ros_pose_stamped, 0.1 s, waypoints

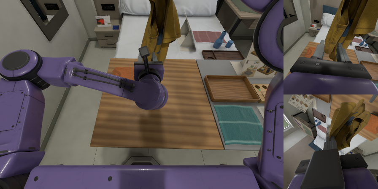R 586 -80 614, 41 -50 -76, -27 73 -62, 3. L 499 -21 438, 98 2 -21, 2 -100 0, 41. Base. Head 0 57. Camera 120 0 757, 54 0 -84, 0 -100 0
right_pose: {position: {x: 0.5857, y: -0.0801, z: 0.6141}, orientation: {x: -0.198, y: 0.918, z: -0.306, w: 0.156}}
right_gripper: {position: 0.0026}
left_pose: {position: {x: 0.4992, y: -0.0205, z: 0.4376}, orientation: {x: -0.776, y: -0.009, z: -0.630, w: 0.006}}
left_gripper: {position: 0.0409}
base: {forward: 0.0000, left: 0.0000, turn_left: 0.000}
head: {pan: -0.001, tilt: 0.999}

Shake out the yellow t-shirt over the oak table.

right_pose: {position: {x: 0.5856, y: -0.0800, z: 0.6143}, orientation: {x: -0.197, y: 0.918, z: -0.306, w: 0.156}}
right_gripper: {position: 0.0032}
left_pose: {position: {x: 0.5073, y: -0.0257, z: 0.4363}, orientation: {x: -0.776, y: -0.005, z: -0.630, w: 0.003}}
left_gripper: {position: 0.0449}
base: {forward: 0.0003, left: 0.0000, turn_left: 0.001}
head: {pan: -0.014, tilt: 0.983}
